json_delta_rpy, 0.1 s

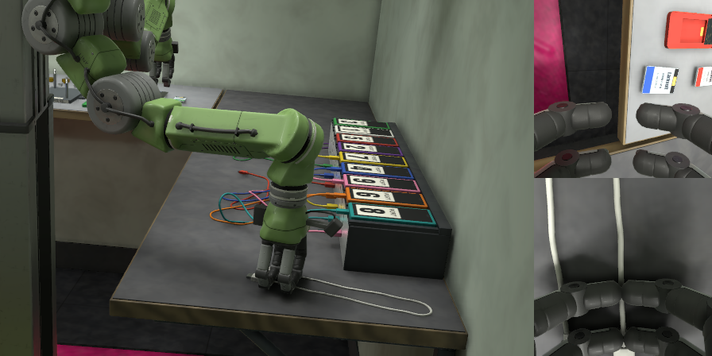R 377 -372 -2, 1 0 -100, -42 -91 0, 0, tips 18 -8 131, 18 7 131, -18 8 130, -18 -8 130. L 161 664 128, 7 40 -91, 14 90 41, 15, tips 19 16 130, 18 -16 130, -18 -16 130, -18 15 130. Base. Camera 190 -1385 523, 14 94 -31, 99 -12 8

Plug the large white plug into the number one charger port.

{"right": {"position": {"x": 0.0, "y": -0.5, "z": 1.4}}}
